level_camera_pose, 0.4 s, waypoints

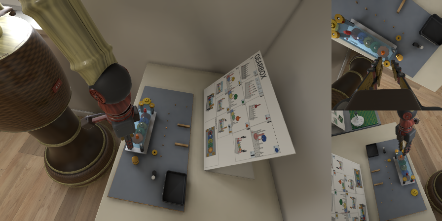R -97 507 223, -1 100 1, 40 1 -92, 28. Base. Camera 606, 5 82 57, 100 -6 0
R476627306499600501540501408028 B500500500

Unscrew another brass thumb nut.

R476627306499600501568501427017
